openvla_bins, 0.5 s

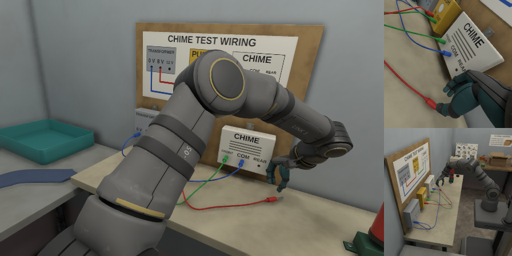R 246 166 570, -9 94 32, -22 -33 92, 25, tips 13 20 104, 17 58 105, 3 58 105. Base. Camera 1243, 9 -94 -33

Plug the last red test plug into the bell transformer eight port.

129 129 129 129 125 128 79 128 128 128 128 128 128 128 128 128 128 128 128
